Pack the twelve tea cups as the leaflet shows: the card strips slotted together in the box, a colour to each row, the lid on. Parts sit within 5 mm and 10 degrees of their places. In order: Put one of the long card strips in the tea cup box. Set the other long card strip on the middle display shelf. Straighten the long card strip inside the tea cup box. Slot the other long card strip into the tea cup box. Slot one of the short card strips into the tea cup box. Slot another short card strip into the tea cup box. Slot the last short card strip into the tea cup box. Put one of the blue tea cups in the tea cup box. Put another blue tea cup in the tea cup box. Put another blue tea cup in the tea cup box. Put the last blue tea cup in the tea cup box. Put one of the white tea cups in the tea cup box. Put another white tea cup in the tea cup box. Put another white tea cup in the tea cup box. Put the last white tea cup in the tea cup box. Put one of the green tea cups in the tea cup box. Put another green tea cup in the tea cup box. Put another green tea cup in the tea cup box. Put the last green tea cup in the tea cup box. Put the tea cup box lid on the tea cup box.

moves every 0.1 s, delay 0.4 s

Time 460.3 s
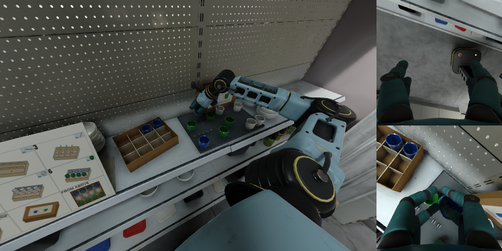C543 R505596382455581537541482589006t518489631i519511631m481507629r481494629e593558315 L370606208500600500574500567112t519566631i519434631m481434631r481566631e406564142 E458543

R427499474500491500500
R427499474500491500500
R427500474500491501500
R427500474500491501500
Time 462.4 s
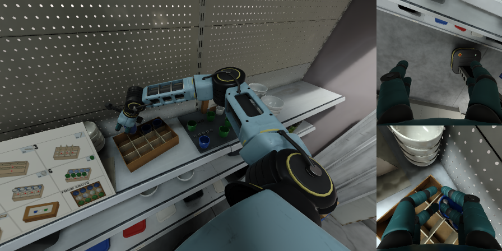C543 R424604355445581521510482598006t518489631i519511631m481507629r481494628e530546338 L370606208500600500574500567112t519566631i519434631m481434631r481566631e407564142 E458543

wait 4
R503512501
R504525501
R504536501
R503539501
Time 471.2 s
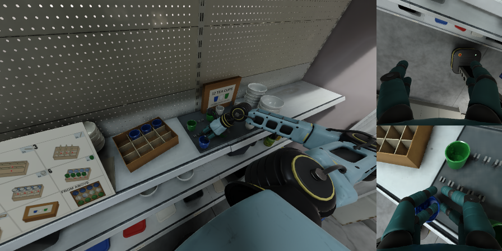C543 R521620358444581520556518581006t518489631i519511631m481507629r481493629e605567293 L370605208500600500574500567112t519566631i519434631m481434631r481566631e406564142 E458543

hold
R501491499
R500480499
R500466499500501500500e500502498
R497455499500502500500e499503501
R486448498500508500500
R471447497500514500500
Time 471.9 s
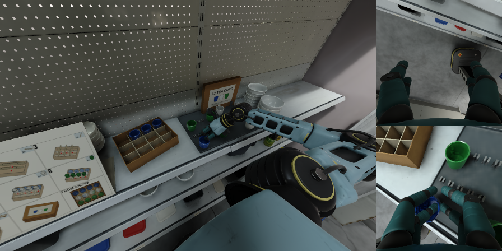C543 R521619358444581520556518581006t518489631i519511631m481507629r481493629e605567293 L370605208500600500574500567112t519566631i519434631m481434631r481566631e406564142 E458543

R453457497501519501500
R439471496501521501500
R430485495500522501500
R425493495500522501500
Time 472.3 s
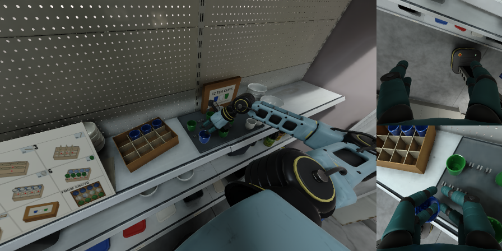C543 R519607358445581522558518579006t518489631i519511631m481507629r481493629e604568293 L370606208500600500574500567112t519566631i519434631m481434631r481566631e406564142 E458543

R424497494501523502500
R423498494501523502500
R423499494501523502500e415465558
R423499494501522501500e405468548
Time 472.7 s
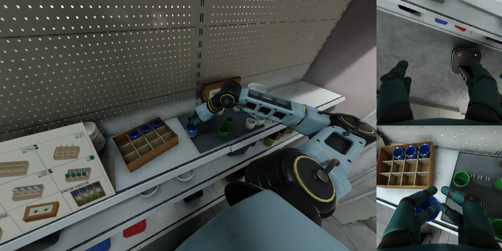C543 R503597358452581533574518565006t518489631i519511631m481506629r481493629e598561308 L370606208500600500574500567112t519566631i519434631m481434631r481566631e406564142 E458543

R424499494501522501500e400470535
R424499494501523501500e397477523
R424499494501523501500
R424499494501523501500
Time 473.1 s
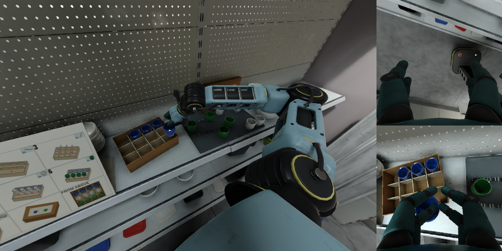C543 R482596357460581543586518547006t518489631i519511631m481506629r481493629e577551329 L370606208500600500574500567112t519566631i519434631m481434631r481566631e406564142 E458543

R424500494501522501500
R427502494500522501500
R435507494500519501500
R446514495501516501500
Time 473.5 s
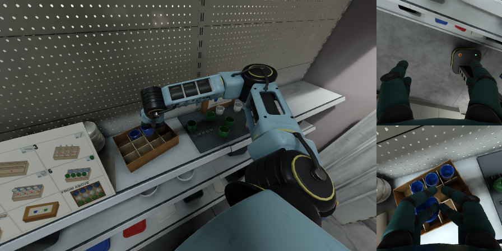C543 R456596356473581552596518522006t518489631i519511631m481506629r481493629e546543339 L370606208500600500574500567112t519566631i519434631m481434631r481566631e407564142 E458543

R465519496501510501500
R482521498
R494516500
R500510501
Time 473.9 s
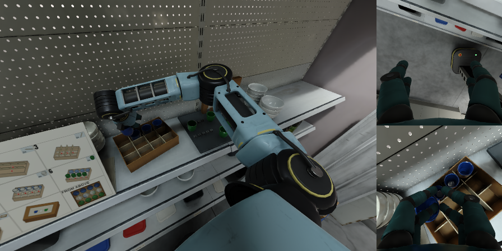C543 R433596355487581557598517498006t518489631i519511631m481506629r481493629e516543334 L370606208500600500574500567112t519566631i519434631m481434631r481566631e407564142 E458543

hold
hold
hold
hold
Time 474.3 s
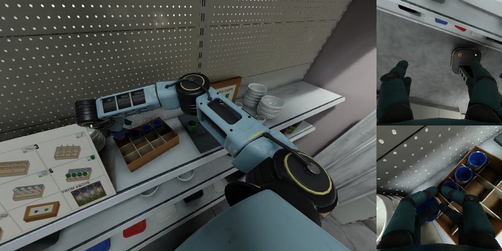C543 R424602354492581559598518490006t518489631i519511631m481506629r481493629e505547329 L370606208500600500574500567112t519566631i519434631m481434631r481566631e408564142 E458543

hold
hold
R503499500
R504499500
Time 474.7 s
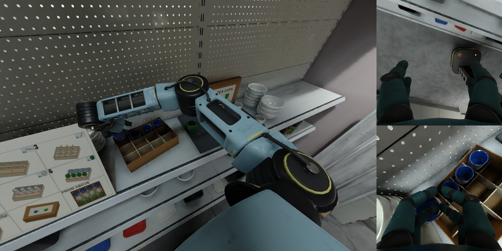C543 R423604354491580559598518490006t518489631i519511631m481506629r481493629e504547328 L370606208500600500574500567112t519566631i519434631m481434631r481566631e407564142 E458543

hold
hold
hold
hold
R501512501
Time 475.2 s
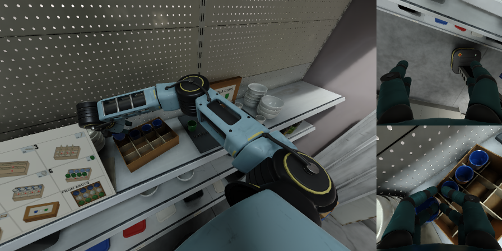C543 R424604354491580559598518490006t518489631i519511631m481506629r481493629e504547329 L370606208500600500574500567112t519566631i519434631m481434631r481566631e407564142 E458543

R501524501
R501536501
R502540500
R502535499
R502528499
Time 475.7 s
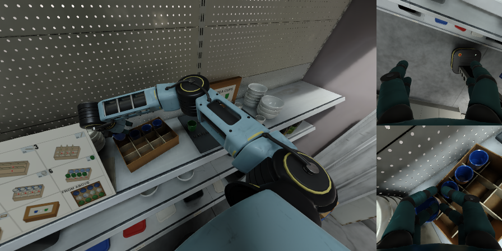C543 R424604354491580559598518490006t518489631i519511631m481506629r481493629e504547329 L370606208500600500574500567112t519566631i519434631m481434631r481566631e407564142 E458543

R502517499
hold
hold
hold
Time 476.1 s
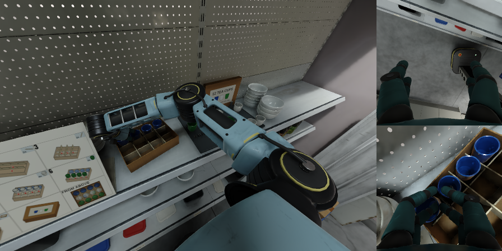C543 R424617354492580559598518490006t518489631i519511631m481506629r481493629e503553328 L370606208500600500574500567112t519566631i519434631m481434631r481566631e407564142 E458543

hold
Rm500506501r500498499
Rm500510502r500492499
Rm500513502
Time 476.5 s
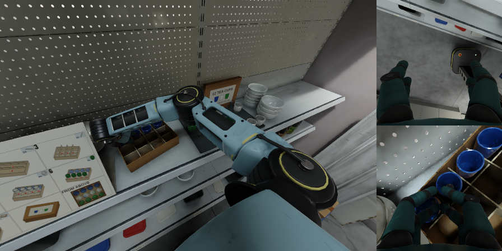C543 R424620354491580559598518490006t518489631i519511631m481506629r481493629e503555328 L370606208500600500574500567112t519566631i519434631m481434631r481566631e407564142 E458543

Rm500508501r500492499
Rm500502501r500498500
Rm500498501r500501501
Rm500495501
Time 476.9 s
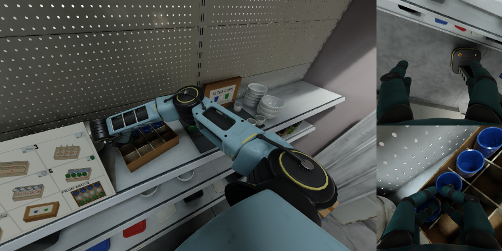C543 R424620354491580559598518490006t518489631i519511631m481510629r481490629e503555328 L370606208500600500574500567112t519566631i519434631m481434631r481566631e407564142 E458543

Rm500493500r500502501
R501500500
Rm500499500r500501501
Rm500503500
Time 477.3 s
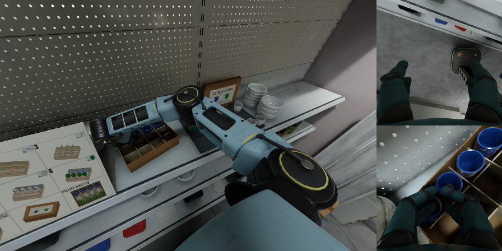C543 R424620354491580559598518490006t518489631i519511631m481513630r481485629e503555328 L370606208500600500574500567112t519566631i519434631m481434631r481566631e407564142 E458543

hold
Rm500502500
hold
R502498500t500497500i500503500m500504501r500499501
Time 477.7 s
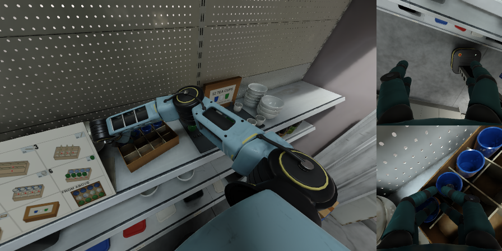C543 R424620354491580559598518490006t518489631i519511631m481508630r481487630e503555328 L370606208500600500574500567112t519566631i519434631m481434631r481566631e407564142 E458543

R502488500
R502475500m500503501
R506459502
R513449505
R529451513500501500500
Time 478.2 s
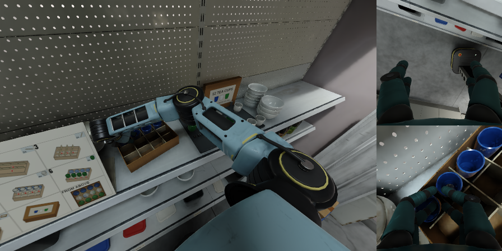C543 R424620354491580559598518490009t518488631i519512631m481512631r481486631e503555328 L370606208500600500574500567112t519566631i519434631m481434631r481566631e407564142 E458543

R546460521
R559474529e556482521
R567486532
R570494534499502500500
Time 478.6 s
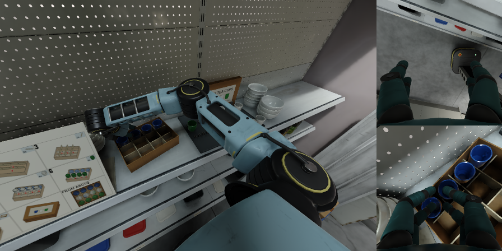C543 R426608355491580559598518490012t518486631i519514631m481514631r481486631e505550330 L370606208500600500574500567112t519566631i519434631m481434631r481566631e408564142 E458543

R571498533
R571500533
R571500533500502499500
R571500534
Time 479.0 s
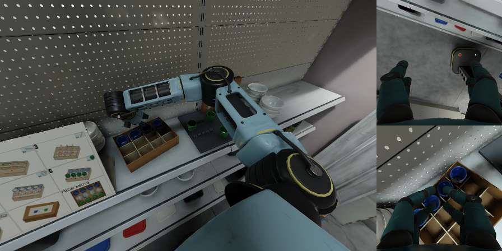C543 R440600362491580559598519490012t518486631i519514631m481514631r481486631e521544336 L370606208500600500574500567112t519566631i519434631m481434631r481566631e407564142 E458543

R572500533
R571500533e560508488
R571500533e558509484
R571500533500502500500e554511481
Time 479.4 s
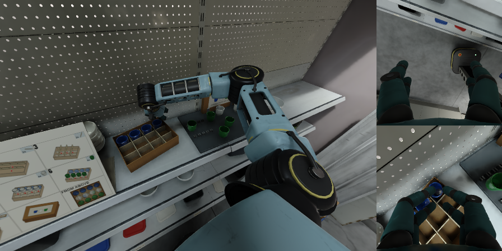C543 R464599374492580559597519488012t518486631i519514631m481514631r481486631e542544339 L370605208500600500574500567112t519566631i519434631m481434631r481566631e407564142 E458543

R571500533e551513478
R570500533
R570500533
R570500533500501499500
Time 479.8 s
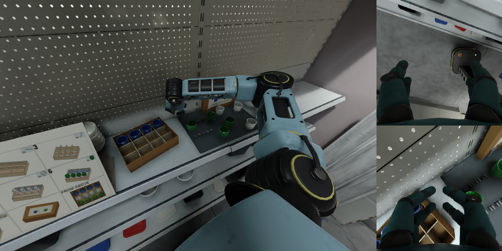C543 R486599385492581559597519487012t518486631i519514631m481514631r481486631e562547336 L370606208500600500574500567112t519566631i519434631m481434631r481566631e407564142 E458543

R570500533500502499500
R570500532
R570500532
R570499532
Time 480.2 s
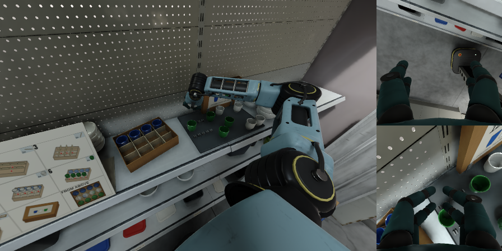C543 R508599396493581559597519486012t518486631i519514631m481514631r481486631e578551329 L370606208500600500574500567112t519566631i519434631m481434631r481566631e407564142 E458543

R570500532501501500500
R570502532501502500500
R567507531
R556517525
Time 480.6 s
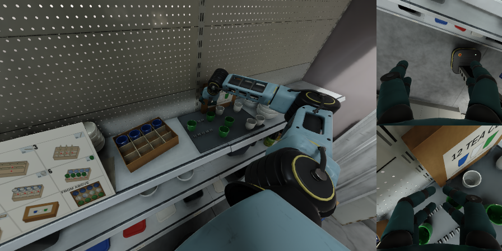C543 R529600407494581558597519485012t518486631i519514631m481514631r481486631e587555322 L370605208500600500574500567112t519566631i519434631m481434631r481566631e407564142 E458543

R541526518
R524530510
R512528505
R504519501
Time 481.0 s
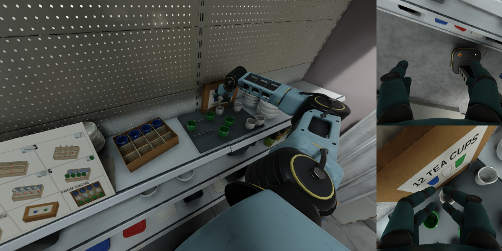C543 R551601417494581558597519484012t518486631i519514631m481514631r481486631e591557318 L370605208500600500574500567112t519566631i519434631m481434631r481566631e406564142 E458543

hold
hold
hold
hold
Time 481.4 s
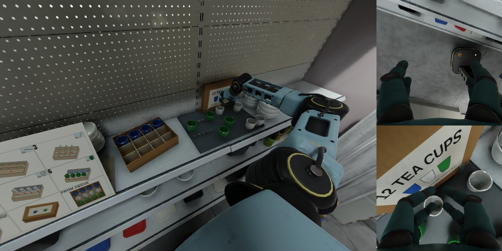C543 R559610421495581559597519483012t518486631i519514631m481514631r481486631e591557318 L370605208500600500574500567112t519566631i519434631m481434631r481566631e406564142 E458543

hold
hold
R500499498
R499499498
R499499498
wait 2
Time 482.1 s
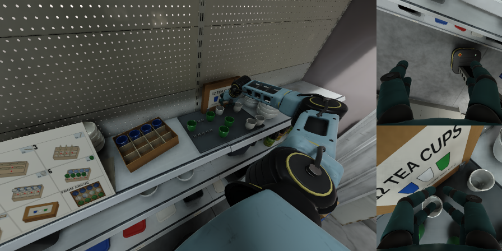C543 R559612421495580559597519483012t518486631i519514631m481514631r481486631e591557318 L370605208500600500574500567112t519566631i519434631m481434631r481566631e406564142 E458543

hold
R500510498
R500519497
R500524497
R501521498
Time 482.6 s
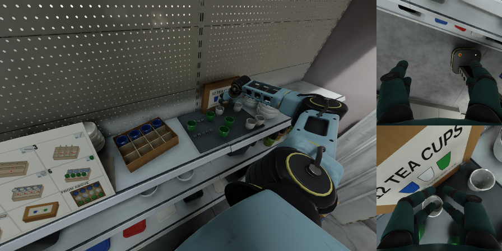C543 R558612421495580559597519483012t518486631i519514631m481514631r481486631e591557318 L370605208500600500574500567112t519566631i519434631m481434631r481566631e406564142 E458543

R501515498
hold
hold
hold
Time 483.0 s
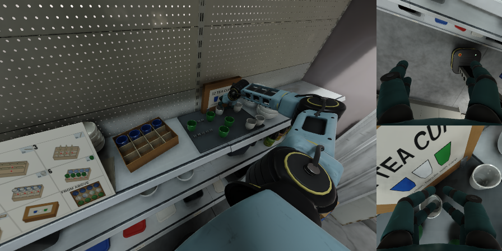C543 R558617421495580559597518483012t518486631i519514631m481514631r481486631e590557319 L370605208500600500574500567112t519566631i519434631m481434631r481566631e406564142 E458543

hold
Rt500503500i500497500m500492499r500508499
Rm500487495r500513495
hold
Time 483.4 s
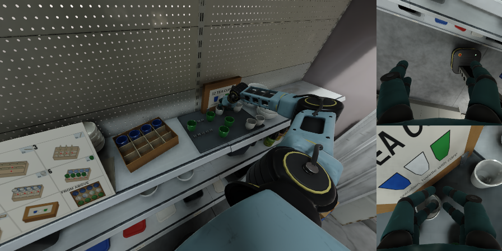C543 R558620420495580559597519483012t518486631i519514631m481514631r481486631e590557319 L370605208500600500574500567112t519566631i519434631m481434631r481566631e406564142 E458543

Rm500491496r500508496
Rm500487493r500513493
Rm500484491r500516491
Rm500484491
Rm500484491r500516491
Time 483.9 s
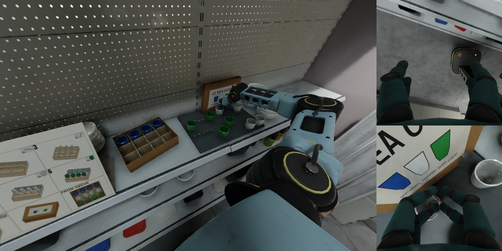C543 R558620420495581559597519483006t518489631i519511631m481508629r481492629e590557319 L370605208500600500574500567112t519566631i519434631m481434631r481566631e406564142 E458543

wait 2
R500489499
R500479499
R500464498
R498453496
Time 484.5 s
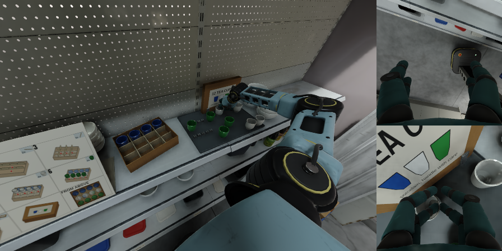C543 R558620420495580559597518483006t518489631i519511631m481507629r481493629e590557319 L370605208500600500574500567112t519566631i519434631m481434631r481566631e406564142 E458543

R487446490
R474446482
R458458473500499500500
R447472466
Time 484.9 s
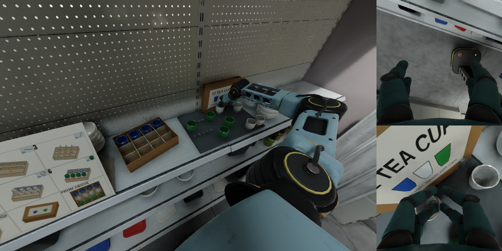C543 R558615420495581559597518483006t518489631i519511631m481507629r481493629e591557318 L370605208500600500574500567112t519566631i519434631m481434631r481566631e406564142 E458543

R440485462
R437493459500499500500
R436498458
R435499457
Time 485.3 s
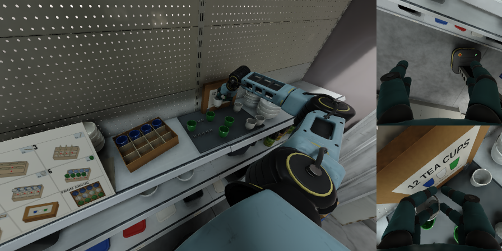C543 R552599416495580559597519483006t518489631i519511631m481507629r481493629e592556316 L370605208500600500574500567112t519566631i519434631m481434631r481566631e406564142 E458543

R435500457500499500500
R435500457499498500500
R435500457
R435500458e466490526 Le500500499
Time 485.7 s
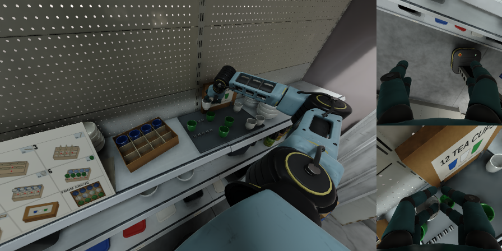C543 R530596403494580559597518484006t518489631i519511631m481507629r481493629e591556318 L370605208500600500574500567112t519566631i519434631m481434631r481566631e406564142 E458543

R435500458e460487527
R436499458500499501500
R437499458
R437499457500498500500
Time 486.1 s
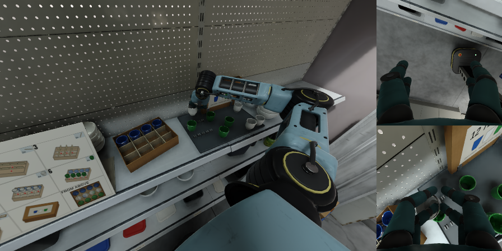C543 R510596389494580559597518486006t518489631i519511631m481507629r481493629e584554324 L370605208500600500574500567112t519566631i519434631m481434631r481566631e407564142 E458543

R436499458
R436500457e438490517
R436500458500499501500e434489512
R437499458500498501500
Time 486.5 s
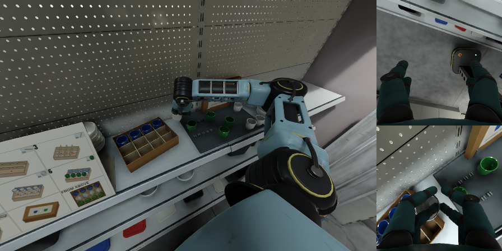C543 R492596378493580559597518486006t518489631i519511631m481507629r481493629e571551333 L370606208500600500574500567112t519566631i519434631m481434631r481566631e407564142 E458543

R437499458
R437499457
R437500458
R439502459500498501500
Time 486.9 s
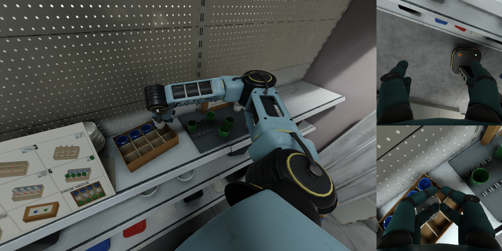C543 R469596364493580559598518487006t518489631i519511631m481507629r481493629e552547339 L370606208500600500574500567112t519566631i519434631m481434631r481566631e407564142 E458543

R445507463
R455513468
R470519479
R485521489
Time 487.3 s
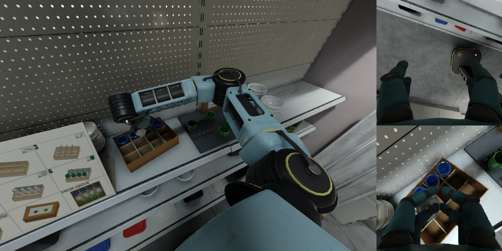C543 R451596352492580559598518489006t518489631i519511631m481507629r481493629e530546338 L370606208500600500574500567112t519566631i519434631m481434631r481566631e407564142 E458543

R495516496
R500509499
hold
hold
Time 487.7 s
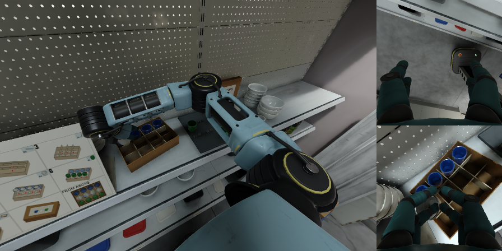C543 R435600342492580559598518490006t518489631i519511631m481507629r481493629e513548334 L370606208500600500574500567112t519566631i519434631m481434631r481566631e408564142 E458543

hold
hold
hold
hold
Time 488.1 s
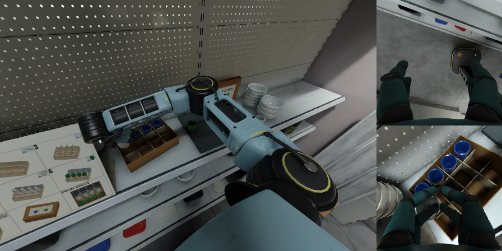C543 R434604341491580559598518490006t518489631i519511631m481507629r481493629e511549333 L370606208500600500574500567112t519566631i519434631m481434631r481566631e407564142 E458543

R503500501
R504500501
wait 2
R502499500
hold
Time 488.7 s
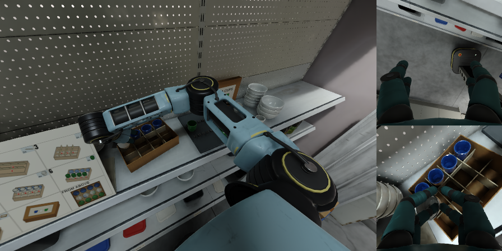C543 R434604341491580559598518490006t518489631i519511631m481507629r481493629e511550333 L370606208500600500574500567112t519566631i519434631m481434631r481566631e407564142 E458543

hold
R501511500
R501524500499500500500
R501535500
R501539500
R502535500e495513498
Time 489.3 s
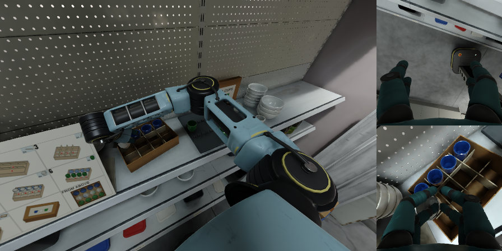C543 R434604341491580559598518490006t518489631i519511631m481507629r481493629e512550333 L370606208500600500574500567112t519566631i519434631m481434631r481566631e407564142 E458543

R502527499
R502516499
hold
hold
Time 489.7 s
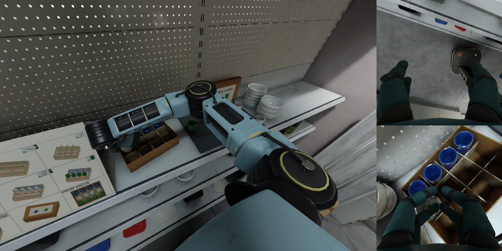C543 R434611341491581558598518490006t518489631i519511631m481507629r481493629e511554333 L370606208500600500574500567112t519566631i519434631m481434631r481566631e407564142 E458543

hold
hold
Rm500506501r500491501
Rm500510502r500490501
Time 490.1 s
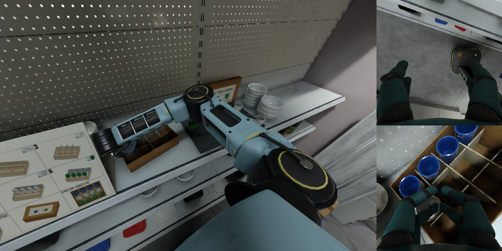C543 R434620341491581558598518490006t518489631i519511631m481507629r481493629e510556332 L370606208500600500574500567112t519566631i519434631m481434631r481566631e407564142 E458543

Rm500513502r500490500
R501500500m500506501r500493500
Rm500501500r500499500
Rm500497500r500502500
